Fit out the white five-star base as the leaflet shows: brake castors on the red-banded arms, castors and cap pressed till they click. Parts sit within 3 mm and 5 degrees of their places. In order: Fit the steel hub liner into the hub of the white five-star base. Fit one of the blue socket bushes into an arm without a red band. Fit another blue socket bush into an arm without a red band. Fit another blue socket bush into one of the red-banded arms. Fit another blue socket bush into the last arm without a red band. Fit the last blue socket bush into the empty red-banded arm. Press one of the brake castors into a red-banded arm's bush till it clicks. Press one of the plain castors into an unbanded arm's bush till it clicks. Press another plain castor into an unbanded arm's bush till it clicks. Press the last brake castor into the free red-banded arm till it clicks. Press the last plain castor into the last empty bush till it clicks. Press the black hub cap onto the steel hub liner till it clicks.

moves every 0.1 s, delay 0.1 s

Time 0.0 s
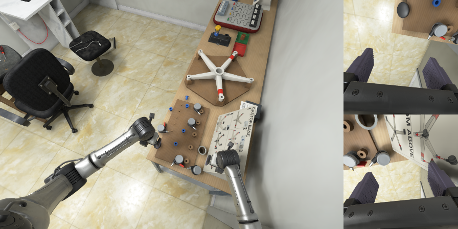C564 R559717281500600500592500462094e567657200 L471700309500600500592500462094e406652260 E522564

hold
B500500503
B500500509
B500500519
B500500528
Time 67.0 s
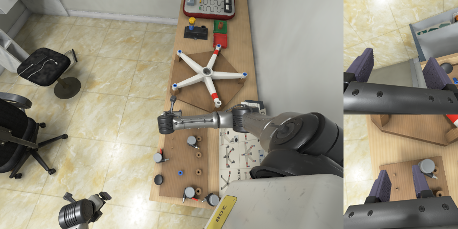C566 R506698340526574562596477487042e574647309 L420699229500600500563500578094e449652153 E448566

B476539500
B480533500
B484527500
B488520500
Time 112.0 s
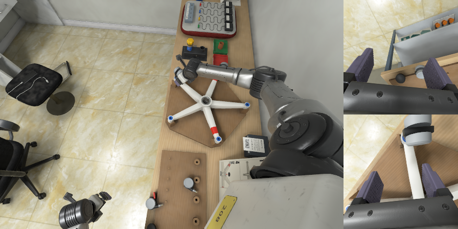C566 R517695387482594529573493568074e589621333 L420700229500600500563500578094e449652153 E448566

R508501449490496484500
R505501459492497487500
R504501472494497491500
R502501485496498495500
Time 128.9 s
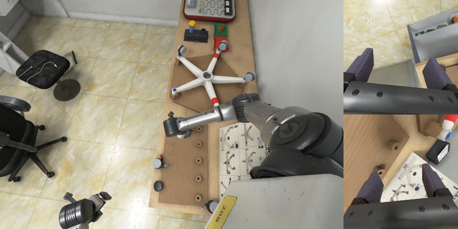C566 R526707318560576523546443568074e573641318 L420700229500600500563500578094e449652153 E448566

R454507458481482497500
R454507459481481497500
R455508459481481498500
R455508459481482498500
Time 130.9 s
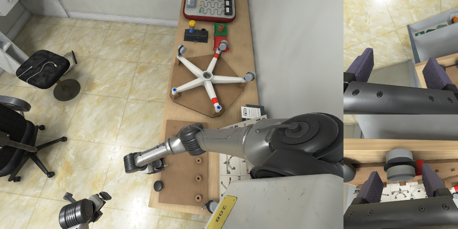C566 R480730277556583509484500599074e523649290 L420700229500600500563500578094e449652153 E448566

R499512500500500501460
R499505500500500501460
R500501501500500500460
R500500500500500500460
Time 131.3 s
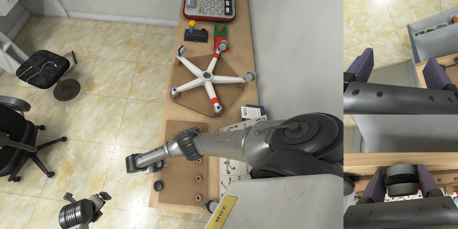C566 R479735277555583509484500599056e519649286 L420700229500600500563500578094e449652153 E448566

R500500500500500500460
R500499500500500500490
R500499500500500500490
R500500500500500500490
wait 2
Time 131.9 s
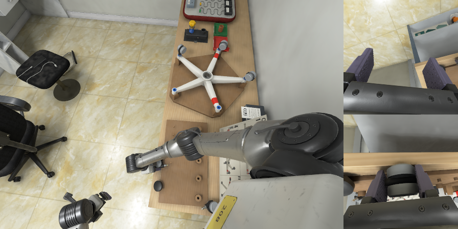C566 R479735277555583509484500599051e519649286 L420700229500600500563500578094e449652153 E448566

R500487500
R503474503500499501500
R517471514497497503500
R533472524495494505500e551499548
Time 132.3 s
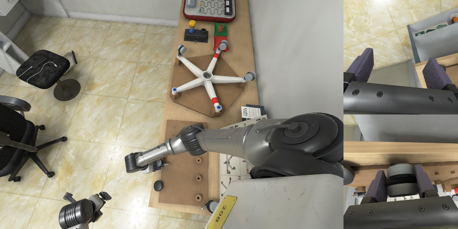C566 R480728278553584509483500598051e523649290 L419700229500600500563500578094e449652153 E448566

R544478531494492507500
R548485534492491508500
R550488535492491509500
R550488536492491509500
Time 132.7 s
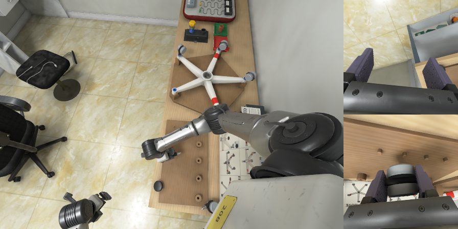C566 R499719292542590506470507595051e548647310 L420700229500600500563500578094e449652153 E448566

R549488535492491509500
R548488535493491509500
R548488535494491509500
R548488535494490509500
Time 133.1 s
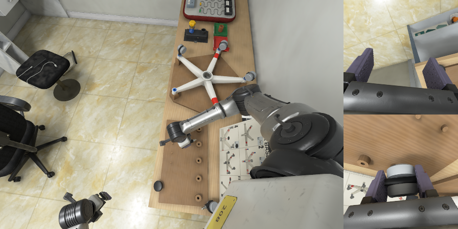C566 R521714307528596501456512589051e575635325 L420700229500600500563500578094e449652153 E448566

R548487535494490510500
R548487535494490510500
R548487535495490510500
R548487536496490510500
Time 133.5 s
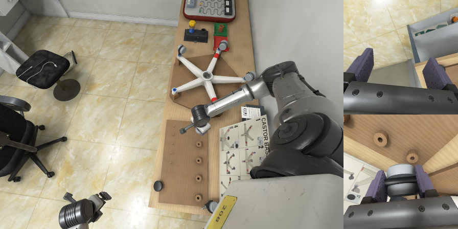C566 R543708322514599496441512580051e597615333 L420700229500600500563500578094e449652153 E448566

R548487535496490510500
R548488534496490511500
R547488534496490511500
R545488533496491510500
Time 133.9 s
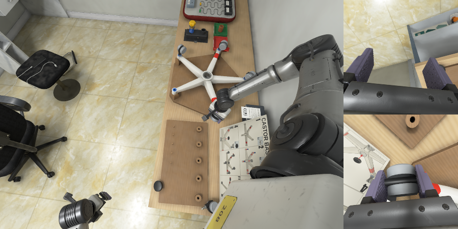C566 R564703337499600490428506569051e610592336 L420700229500600500563500578094e449652153 E448566

R535490526498493507500
R524493518499495505500
R511496508499497503500
R504499503
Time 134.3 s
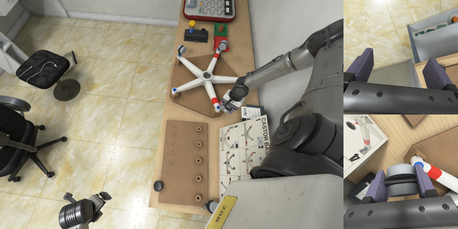C566 R578699347490599487422500562051e614580337 L420700229500600500563500578094e449652153 E448566

hold
hold
hold
hold
R497498501496500503500
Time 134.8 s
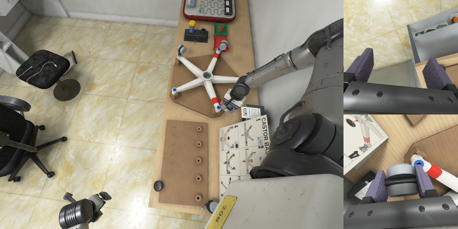C566 R578699347489599487421500562051e614580337 L420700229500600500563500578094e449652153 E448566

R494497503491500506500
R492495506487500509500
R489494507485500512500
R488493509483500514500
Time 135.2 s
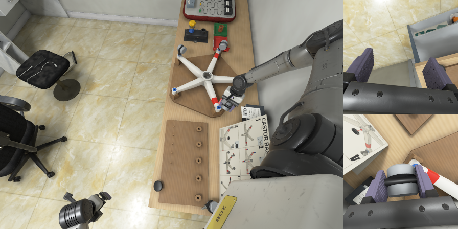C566 R575698348479594472421501562051e614581337 L420700229500600500563500578094e449652153 E448566

R486493511480501516500
R485494511478501517500
R485495511478500516500
R488496509482500514500
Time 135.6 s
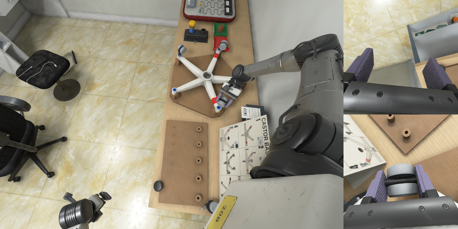C566 R570695353458574447422501562051e611592336 L420700229500600500563500578094e449652153 E448566

R492497507487500510500e487532494
R496500504492500506500e491524493
R499506501e494517494
R500509500e495513496
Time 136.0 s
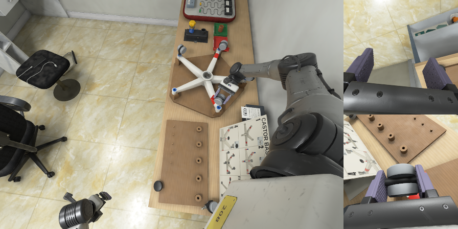C566 R566695356449557436422500562051e605606334 L420700229500600500563500578094e449652153 E448566

R500510500e496512496
R500508500
R500507500
R500506501
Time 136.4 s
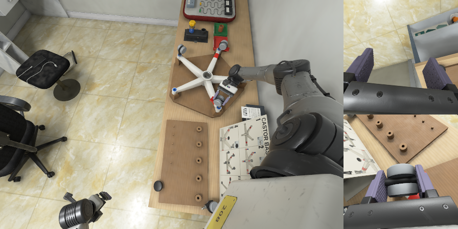C566 R566698356449557436422501562051e603611332 L420700229500600500563500578094e449652153 E448566

R500507500
R500505500
hold
hold
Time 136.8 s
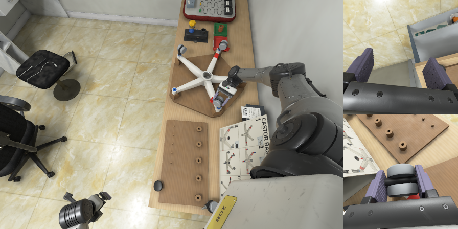C566 R566701356449557436422500562051e601614332 L420699229500600500563500578094e449652153 E448566

hold
hold
R500505500
R499510500
R498511499501500500500
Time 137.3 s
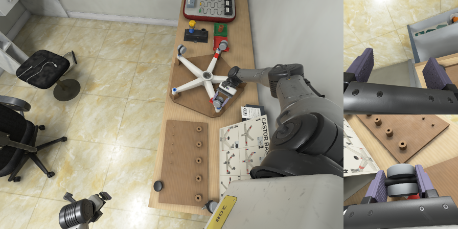C566 R566702356449557436422501562051e600615331 L420700229500600500563500578094e449652153 E448566

R498509498502500501500
R498510498
R497512497503500501500
R496512497504500501500
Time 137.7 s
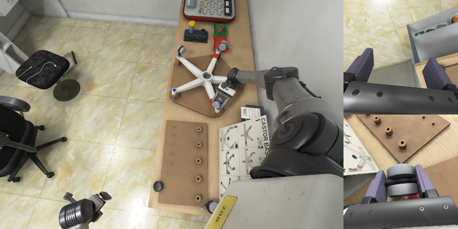C566 R566704356449557435422500562051e598618331 L420700229500600500563500578094e449652153 E448566

R497511497
R497506497502501500500
R498502498500501500500
R499498499499501500500
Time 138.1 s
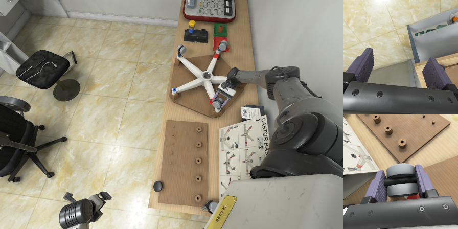C566 R566704356449558436422500562051e599617331 L420700229500600500563500578094e449652153 E448566

R499495500499501499500
R499494500
hold
hold
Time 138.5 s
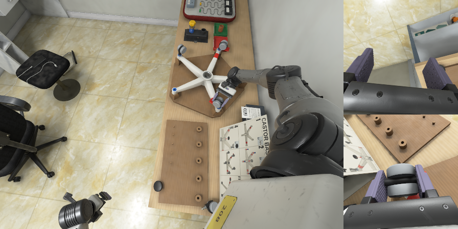C566 R566703356450557435422501562051e599616331 L420699229500600500563500578094e449652153 E448566

hold
R499501499500501501516
R499502499
R499501499
hold
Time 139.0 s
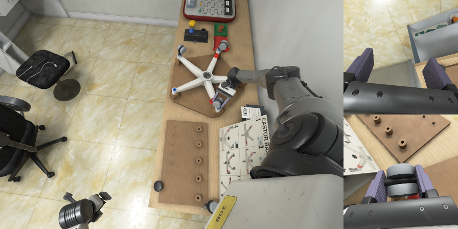C566 R566704356450558436422501562051e599617331 L420699229500600500563500578094e449652153 E448566

hold
R500500500500500500500
hold
hold
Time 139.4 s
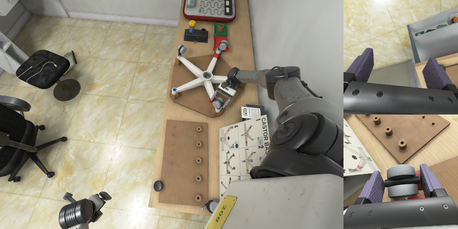C566 R566703356449557436422501562067e599617331 L420700229500600500563500578094e449652153 E448566

R501488502500500500507
R503474504
R506459507
R506448508e524450511
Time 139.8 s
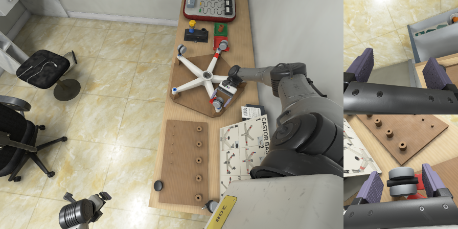C566 R567698357449558436422501562074e603612332 L420699229500600500563500578094e449652153 E448566

R506442508e521443512
R506443506500499500500
R505456493502492498500
R504475479505484497500
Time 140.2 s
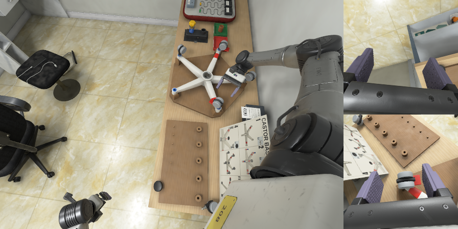C566 R569674360450558436421501562074e612589336 L420700229500600500563500578094e449652153 E448566

R501503464508475497500
R498524455511469498500
R493529452514466501500
R489526455517465506500
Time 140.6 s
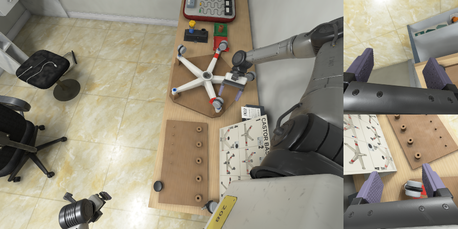C566 R570673345476568431405499531074e614579337 L420699229500600500563500578094e449652153 E448566

R484520459518464511500
R478515459517464515500
R470507460517466520500
R465500460516467524500
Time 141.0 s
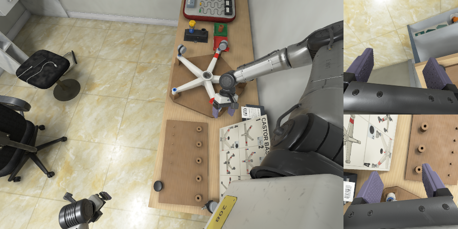C566 R563683326500583445404484476074e614582337 L420699229500600500563500578094e449652153 E448566

R462491460514470527500
R460484460511473528500
R461478461509476528500
R464476463508479526500
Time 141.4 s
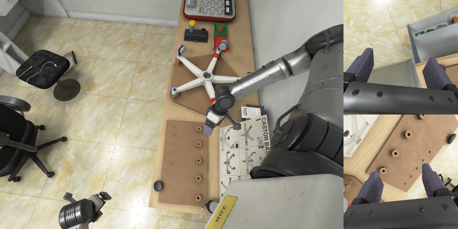C566 R543678307483591463443460428074e614585336 L420699229500600500563500578094e449652153 E448566

R473480471506484520500
R481487480504489514500
R490493490502494508500
hold
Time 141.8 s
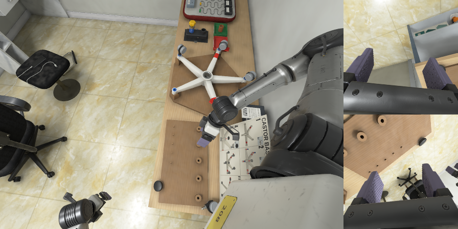C566 R533671296467588465471456415074e614587336 L420699229500600500563500578094e449652153 E448566

hold
hold
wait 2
R501501500
hold
